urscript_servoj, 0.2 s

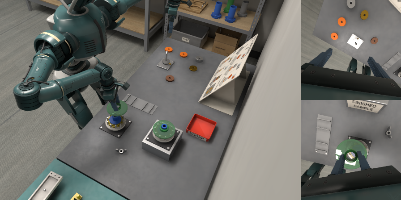R joints 107 62 -108 135 -95 74 -132, 360 -198 975, 18 10 -98, 42 -91 -1, 39. L joints 106 78 -80 112 -77 112 -124, 362 383 1111, 0 0 -100, 34 -94 0, 110. Torso joints 401. Base. Camera 853 -847 1862, -30 62 -72, 88 47 4
servoj([1.8644, 1.0773, -1.8826, 2.3491, -1.6588, 1.2897, -2.3015]) # right
rq_move(165) # right
servoj([1.8481, 1.3691, -1.4010, 1.9476, -1.3448, 1.9609, -2.1662]) # left
rq_move(0) # left
set_torso([0.401])
set_base([0.000, 0.000, 0.0000])

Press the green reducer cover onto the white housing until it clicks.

servoj([1.8544, 1.1559, -1.8965, 2.3439, -1.6841, 1.2971, -2.3477]) # right
rq_move(188) # right
servoj([1.8482, 1.3688, -1.4012, 1.9476, -1.3457, 1.9611, -2.1663]) # left
